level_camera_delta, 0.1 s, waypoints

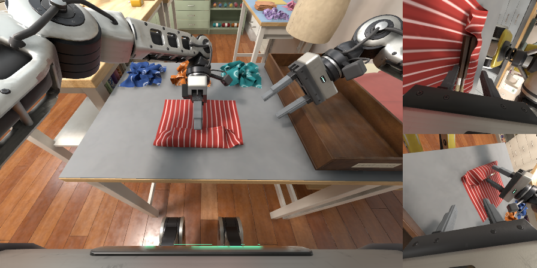R 195 260 295, -70 70 -14, -71 -66 25, 60. L -8 311 267, 0 64 -77, -3 -77 -64, 50. Base. Head 0 53. Camera 347, 0 80 61, 100 0 0

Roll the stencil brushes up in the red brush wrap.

R499500500499500500500 L500501508502500499501 B500500500 E498498
